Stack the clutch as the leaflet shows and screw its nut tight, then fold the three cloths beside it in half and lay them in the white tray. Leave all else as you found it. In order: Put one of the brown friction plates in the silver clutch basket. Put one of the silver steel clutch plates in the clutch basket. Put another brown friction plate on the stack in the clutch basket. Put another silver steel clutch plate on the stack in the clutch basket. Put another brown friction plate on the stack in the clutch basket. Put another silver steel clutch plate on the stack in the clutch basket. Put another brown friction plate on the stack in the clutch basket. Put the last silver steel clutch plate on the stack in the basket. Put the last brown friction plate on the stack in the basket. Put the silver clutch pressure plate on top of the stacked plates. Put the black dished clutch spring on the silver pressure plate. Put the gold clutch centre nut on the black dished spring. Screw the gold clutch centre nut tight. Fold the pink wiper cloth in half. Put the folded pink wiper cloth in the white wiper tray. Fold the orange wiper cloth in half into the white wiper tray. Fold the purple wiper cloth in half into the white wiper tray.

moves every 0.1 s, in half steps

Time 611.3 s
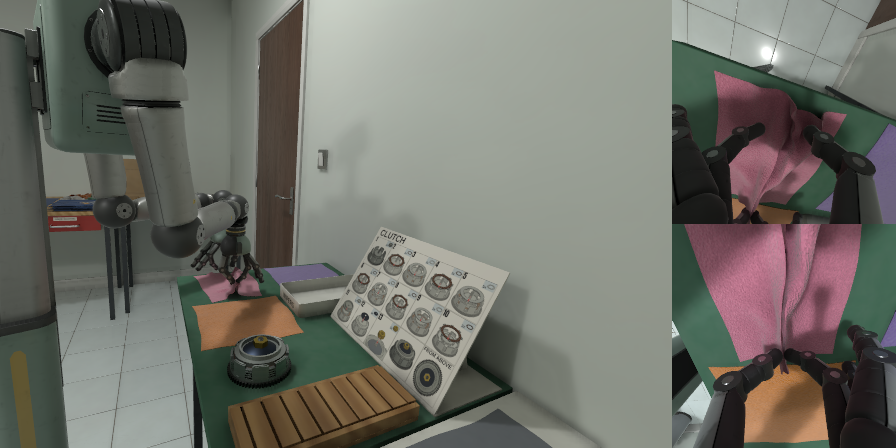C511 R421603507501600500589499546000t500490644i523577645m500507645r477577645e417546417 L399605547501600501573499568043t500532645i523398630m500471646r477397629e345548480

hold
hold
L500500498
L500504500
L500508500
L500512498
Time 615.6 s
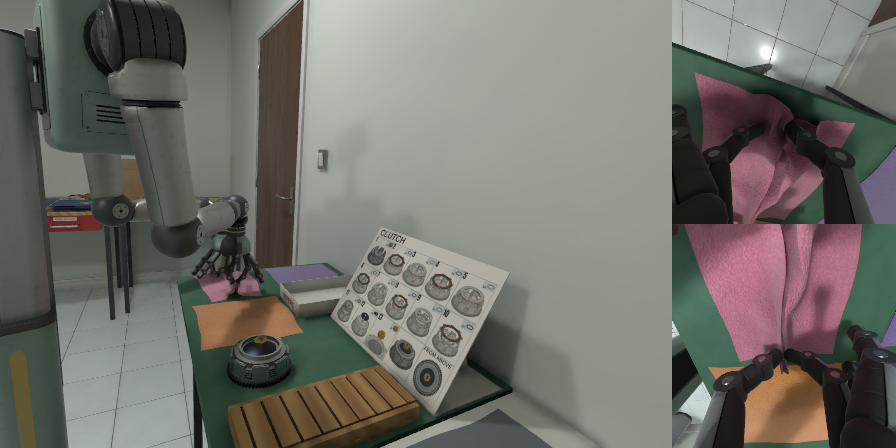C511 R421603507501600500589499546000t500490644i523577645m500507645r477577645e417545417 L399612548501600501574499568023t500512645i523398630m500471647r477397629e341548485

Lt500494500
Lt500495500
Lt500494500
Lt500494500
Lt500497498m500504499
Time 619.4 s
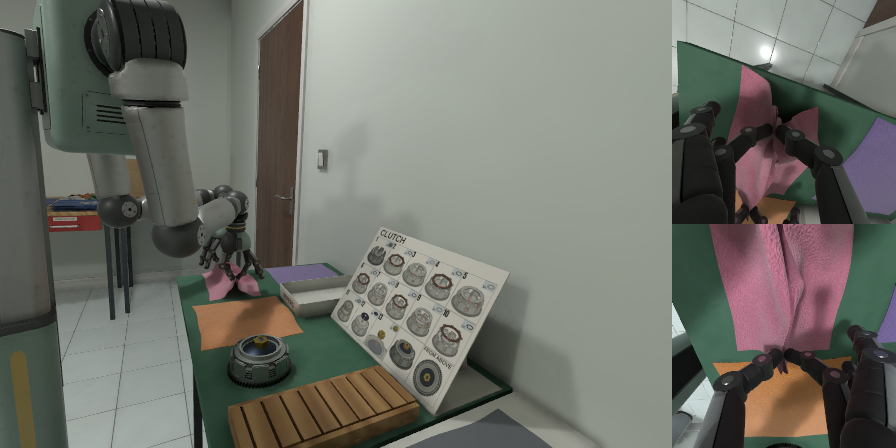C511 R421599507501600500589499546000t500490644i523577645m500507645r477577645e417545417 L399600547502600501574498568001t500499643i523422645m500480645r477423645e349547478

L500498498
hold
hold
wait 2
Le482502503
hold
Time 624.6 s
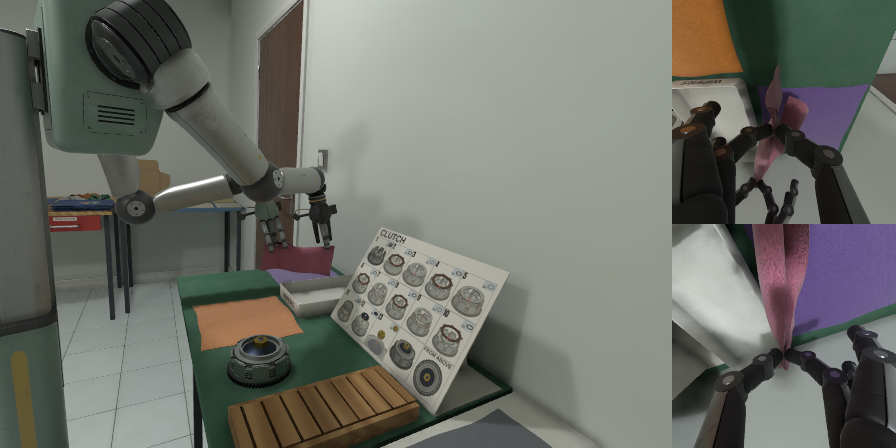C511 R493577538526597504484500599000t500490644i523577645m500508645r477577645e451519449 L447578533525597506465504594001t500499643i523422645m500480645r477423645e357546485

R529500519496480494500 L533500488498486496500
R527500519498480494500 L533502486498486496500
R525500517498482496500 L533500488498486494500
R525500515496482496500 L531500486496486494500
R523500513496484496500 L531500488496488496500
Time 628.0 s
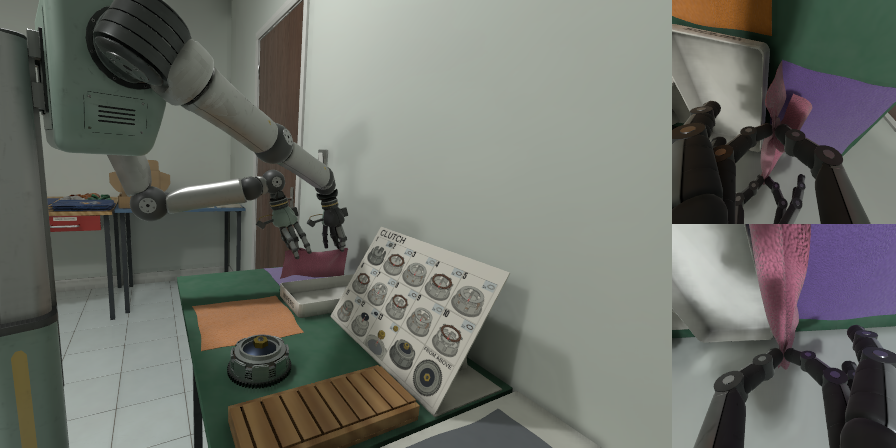C511 R505581546530595505458509590000t500490644i523577645m500508645r477577645e454496464 L462581529529595508446510584001t500499643i523422645m500480645r477423645e364543489

R498518490500498498500e490504500 L496524490
R497516488e494512498 L497524488498498498500
R501516484500498500500e496508496 L503518486
R503510484e501516488 L507514484498498498500
R503512478500498500500e509528480 L505514484
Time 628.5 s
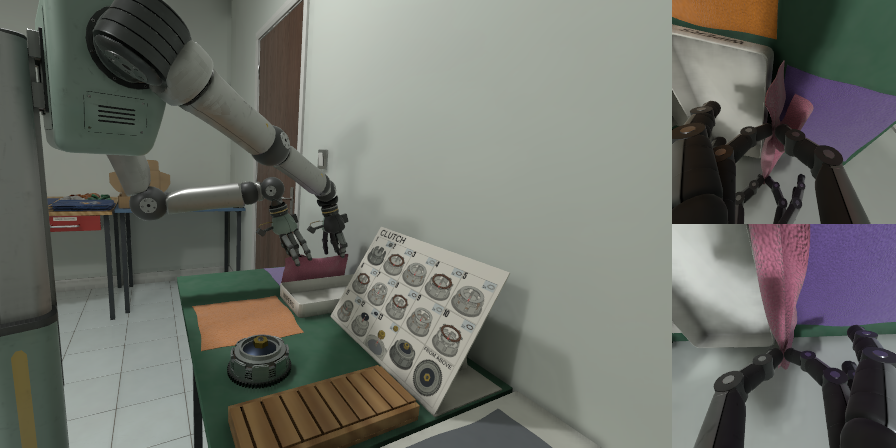C511 R505586544530595505456509589000t500490644i523577645m500508645r477577645e453499464 L463587527530595507445511583001t500499643i523422645m500480645r477423645e363544491

R505510476e513530475 L507512480
R507508474e513526475 L511510477
R509508472 L513510473500502500500
R511508471500498500500 L511508473
R509506474 L511508475502502500500
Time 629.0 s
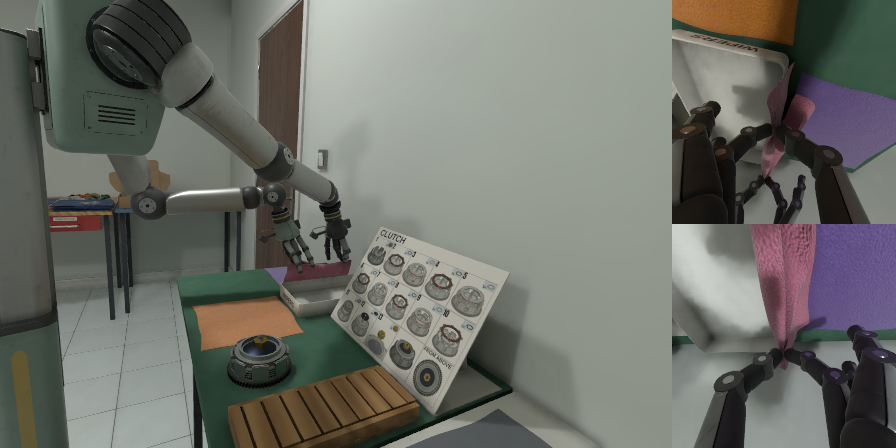C511 R508590538530595505455509589000t500490644i523577645m500508645r477577645e456508455 L466591521530595507445511583001t500499643i523422645m500480645r477423645e363543492

R509506474 L511508475
R509508474 L509508478500502500500
R509506476 L509508478
R509506476 L511506477500502500500
R509506478 L509506478502502500500
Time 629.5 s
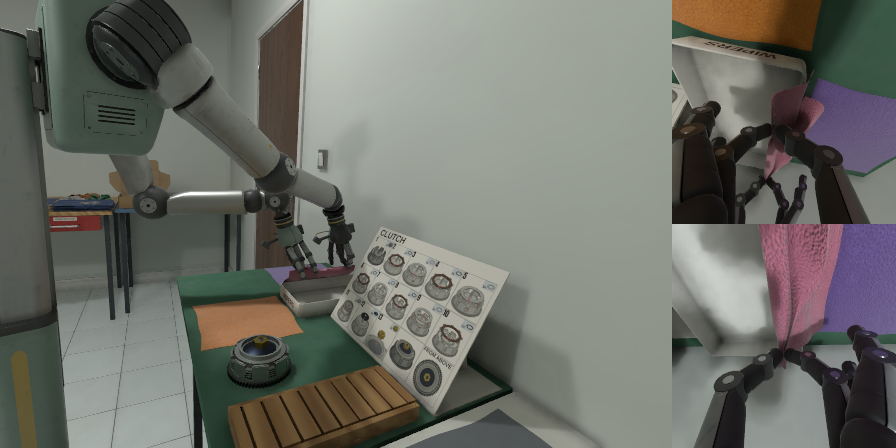C511 R511592532530595505455509589000t500490644i523577645m500508645r477577645e459513449 L469593515530595507447511584001t500499643i523422645m500480645r477423645e364543493

R509508476 L509508478
R509506478 L509508480500502500500
R509506476 L509508478
R509506476 L509508478500502498500
R509508478 L509506478
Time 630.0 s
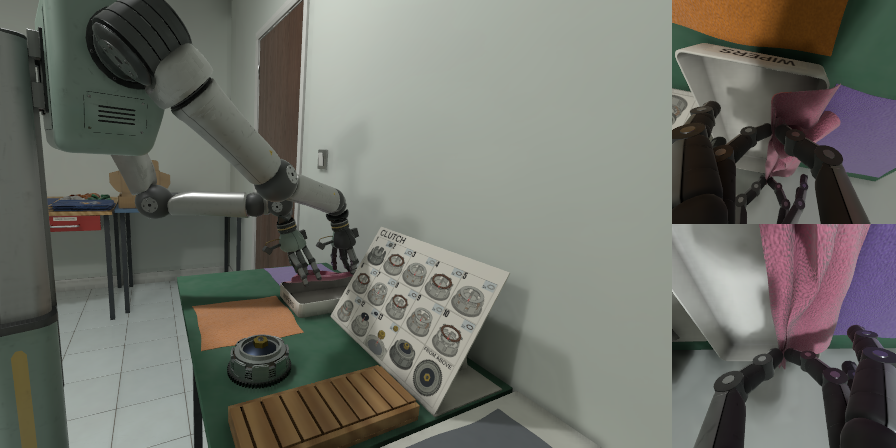C511 R514595526530595505455509589000t500490644i523577645m500508645r477577645e460517443 L472596509530595507448510585001t500499643i523422645m500480645r477423645e366542493

R509508478 L509506478500502500500
R507508476 L509508478
R507508478 L509508478
R509506478 L509510478502502500500
R509508478 L509508480
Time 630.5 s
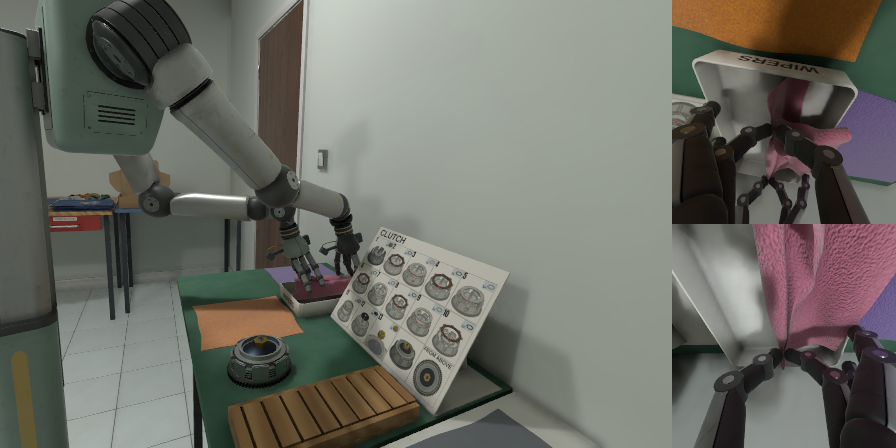C511 R517598520530595505455509589000t500490644i523577645m500508645r477577645e462520439 L475599503530595507450510586001t500499643i523422645m500480645r477423645e368541493

R507508480 L507508482
R507508480 L507506482
R505508482m500492497 L505506486
R503502488 L503504488
R502500490 L502502490
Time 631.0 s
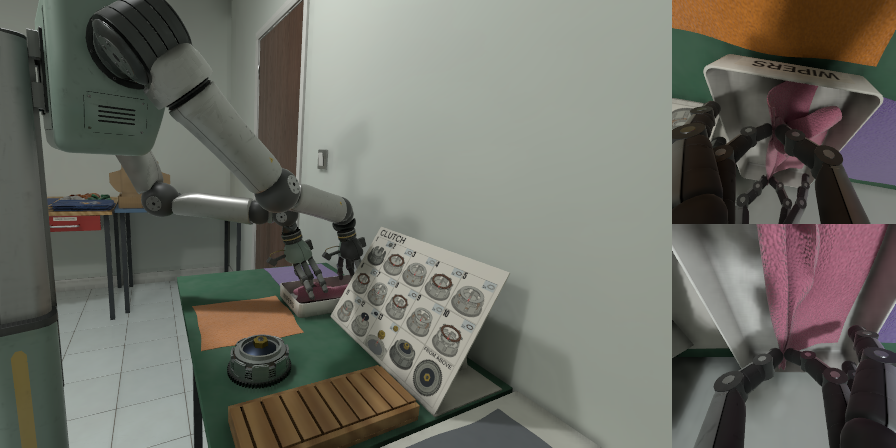C511 R520600516530595505455509589000t500490644i523578645m500508645r477577645e462522435 L478601498530595507450509586001t500499643i523422645m500480645r477423645e370540493

R500500492 L502500492
hold
hold
Rm500491496
Rt500506497
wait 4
L496498500
R496496500
hold
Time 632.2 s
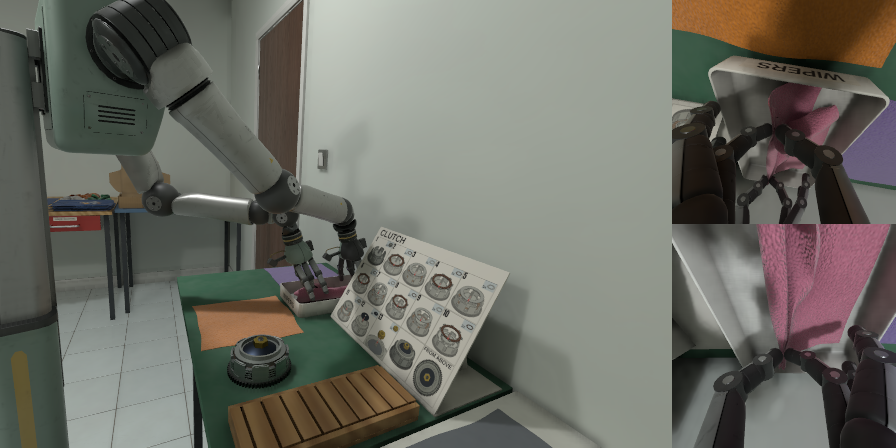C511 R520600515530595505455509589000t500490644i523578645m500508645r477577645e463522435 L478601497530595507450509586001t500499643i523422645m500480645r477423645e371540492

hold
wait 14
R498498498 L498500500
R500500496 L498500498500502500500
R502500496 L498500494
R502500496 L500502494
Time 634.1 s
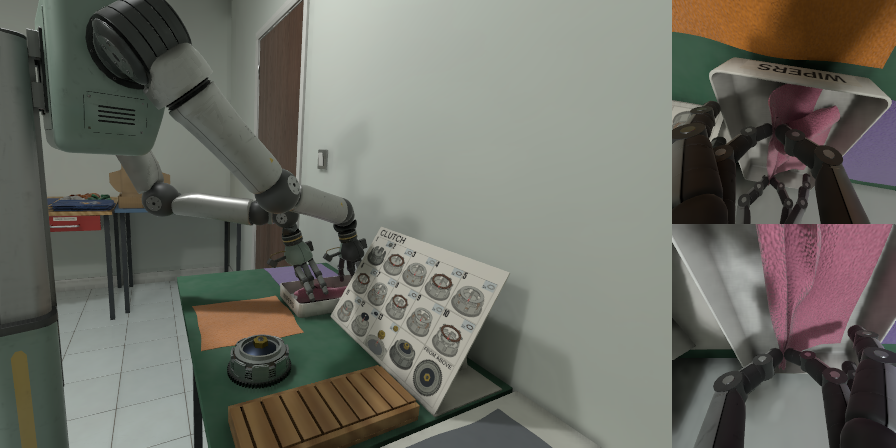C511 R520601515530595505455509589000t500490644i523578645m500508645r477577645e463522434 L478602497530595507451509586001t500499643i523422645m500480645r477423645e371540492

R502502494500500498500 L502504492
R504504492 L502502492500502500500
R504502490 L502502490
R504500490 L502502490
R502502490 L502502490500502500500
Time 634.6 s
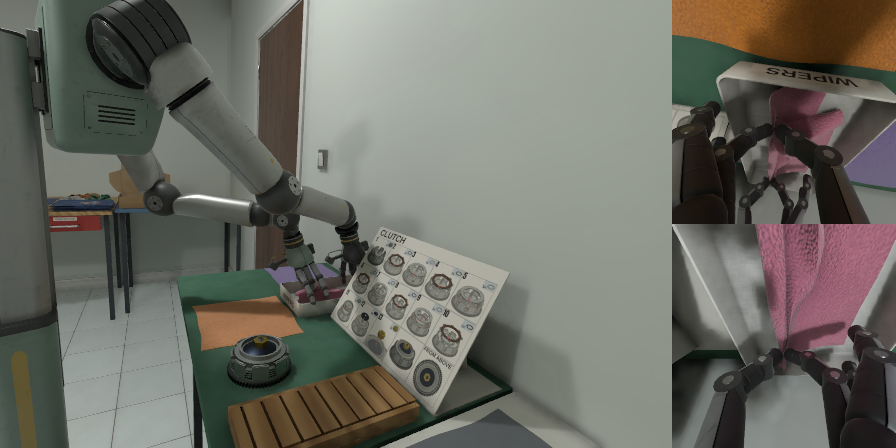C511 R522602512531595505455510589000t500490644i523578645m500508645r477577645e463522433 L479603494530595507451509587001t500499643i523422645m500480645r477423645e372540492

R498496498 L498498500500500500500
hold
hold
R496498500
hold
hold
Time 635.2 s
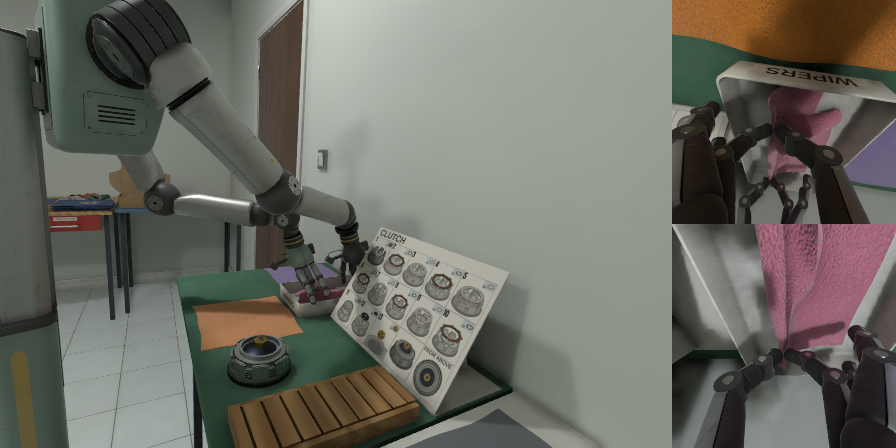C511 R522602512531595505455510589000t500490644i523578645m500508645r477577645e463522433 L479603495530595507451509587001t500499643i523422645m500480645r477423645e372540492

hold
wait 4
R496494500 L498494500
R496490500 L496492500
R496488500 L496488500
R498484500 L496486500
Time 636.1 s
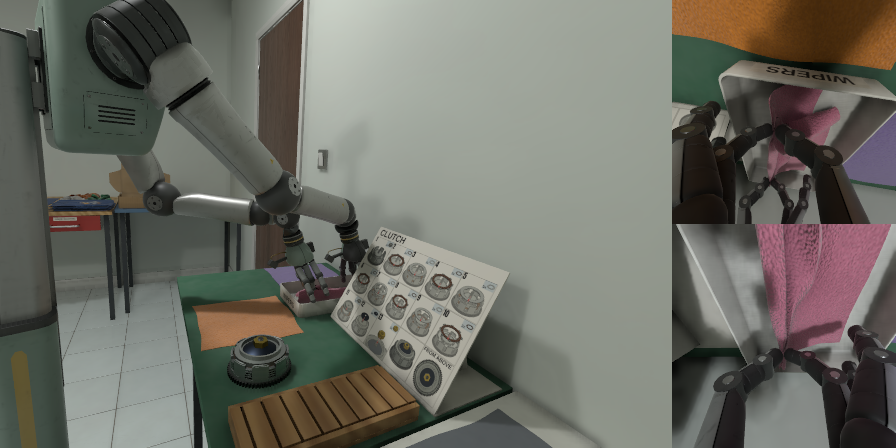C511 R522600513531595505455510589000t500490644i523578645m500508645r477577645e463523433 L479601495530595507451509587001t500499643i523422645m500480645r477423645e372540492

R496480502 L496482500
R496478502 L496478502500498498500
R494478504 L494478504
R494476504 L494476506
R492476506 L494476506
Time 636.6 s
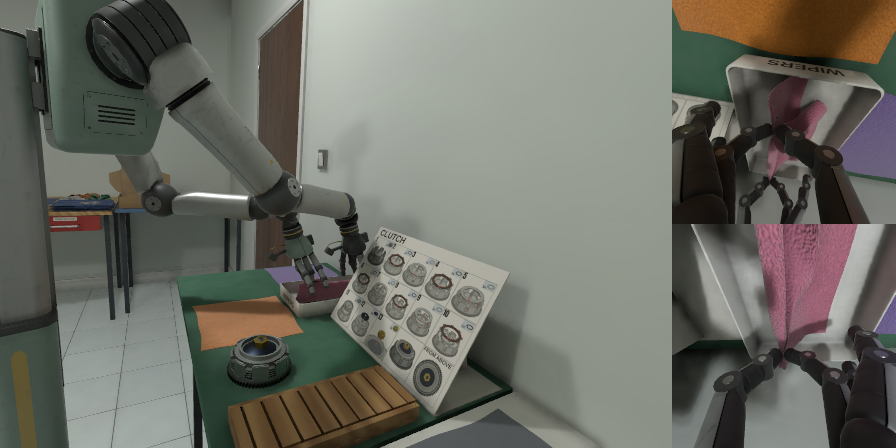C511 R521595514531595505455510589000t500490644i523578645m500508645r477577645e463523433 L478596496531595507451510586001t500499643i523422645m500480645r477423645e371540492

R492476508 L494476508
R491476510 L492478510
R491476512 L491478512
R491478514 L489478515
R489478517 L489478515
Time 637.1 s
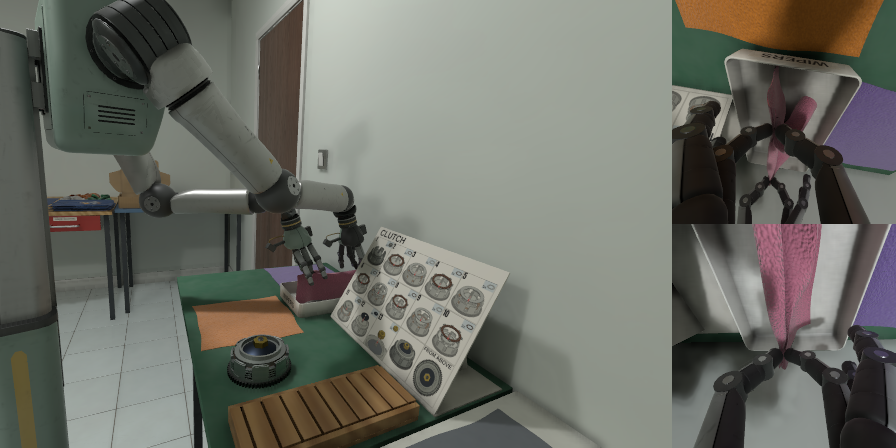C511 R519589518531595505455510589000t500490644i523578645m500508645r477577645e463522435 L476590499531595507451510586001t500499643i523422645m500480645r477423645e369541491

R489480517 L489480517
R487482517 L489484519
R487486517 L489486519
R489488519 L489488517
R489488519 L487490519
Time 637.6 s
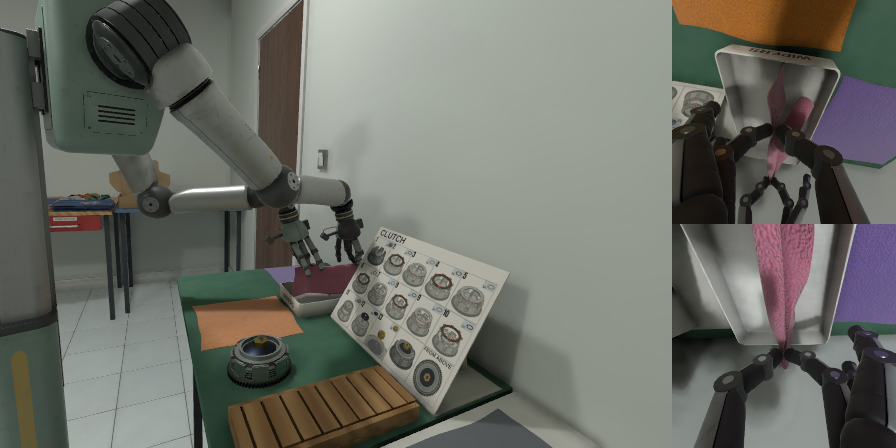C511 R517585523531595505455510589000t500490644i523578645m500508645r477577645e462520438 L474586504531595507451510587001t500499643i523422645m500480645r477423645e368542491

R487490519 L487492521
R485492519 L487494521
R487492521 L487494521
R487494521 L487494521
R485496521 L487496521
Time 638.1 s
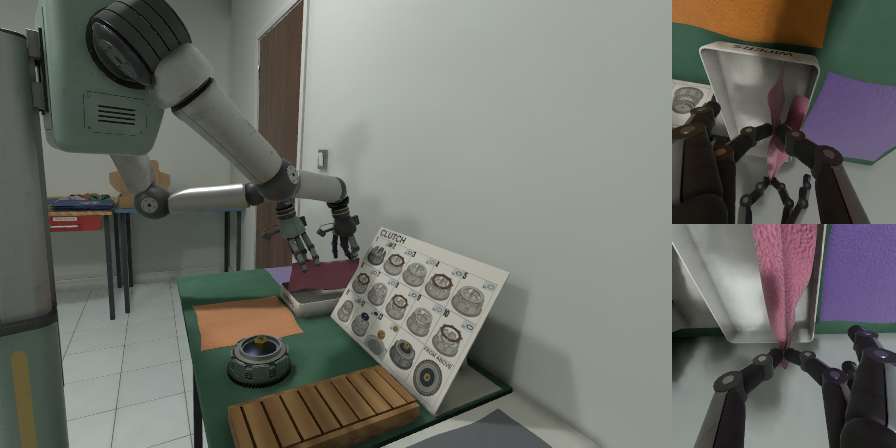C511 R514584529531595505455510589000t500490644i523578645m500508645r477577645e461517443 L471585510531595507451510586001t500499643i523422645m500480645r477423645e366542491

R485496521 L487498523
R487496521 L487498521
R487498519 L487498519
R489498517 L489500519
R489500513 L491500516
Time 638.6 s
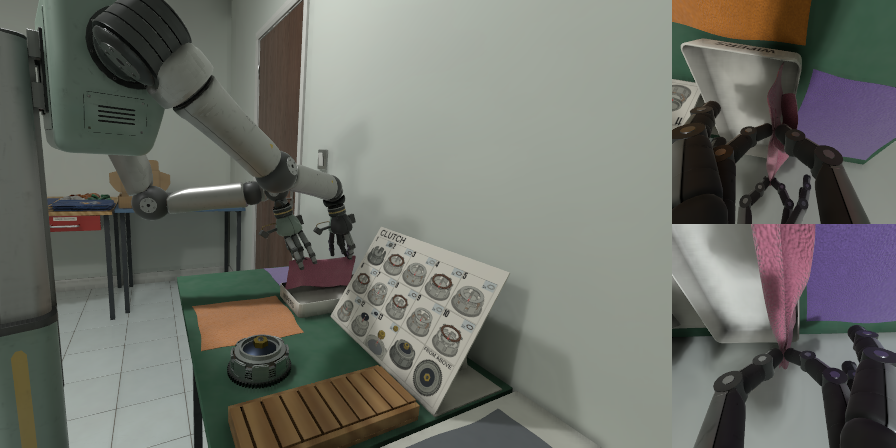C511 R511584534531595505455510589000t500490644i523578645m500508645r477577645e459513449 L468585516531595507451510586001t500499643i523422645m500480645r477423645e364543491

R489500511 L491500512
R492498506 L492500508
R494498504 L496500504
L498498502
L498498500
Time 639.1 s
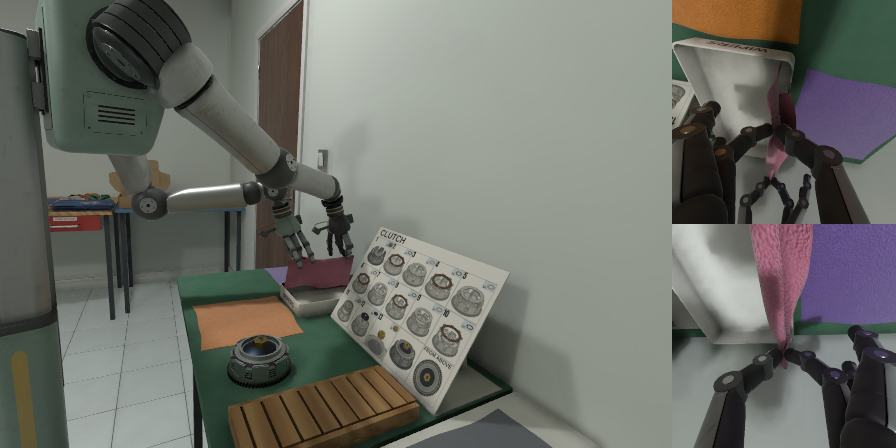C511 R510585536531595505455510589000t500490644i523578645m500508645r477577645e458511452 L467586518531595507451510586001t500499643i523422645m500480645r477423645e364543491

hold
hold
hold
hold
hold
R498496498
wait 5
R498500496 L500500498
R498502496 L500502498
R500506496502500500500 L500506500
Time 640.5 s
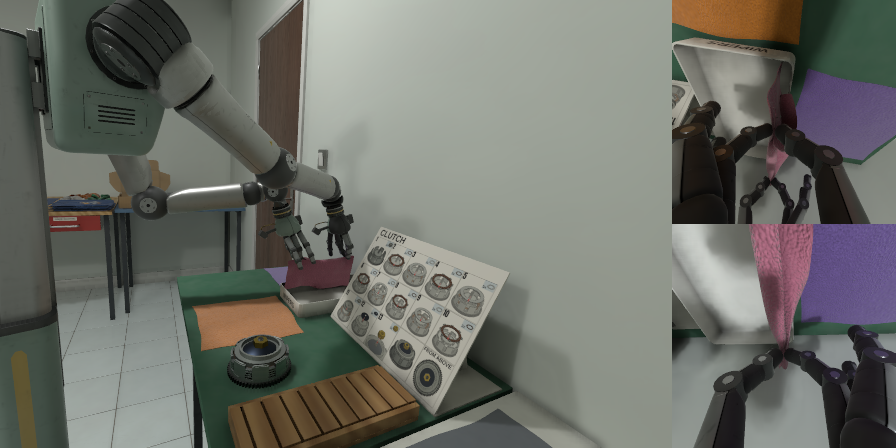C511 R510585536531595505455510589000t500490644i523578645m500508645r477577645e458511452 L467586518531595507451510586001t500499643i523422645m500480645r477423645e364543491

R502508498 L502508500
R502510496502500502500 L504510498
R502510494504500502500 L504512496500500502500
R504510490504500502500 L502512494
R504510490504500502500 L502512492
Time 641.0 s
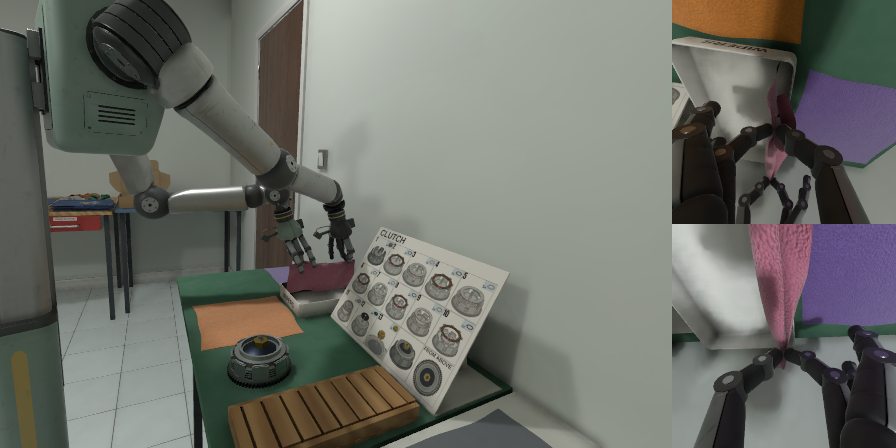C511 R511588536529595508455507589000t500490644i523578645m500508645r477577645e459511451 L468589518530595507451509586001t500499643i523422645m500480645r477423645e365543492

R503510488506500502500 L503512488
R503510484 L505510486
R505508482504500500500 L505508486
R505508484506498502500 L505508484
R505508484506498502500 L505508484
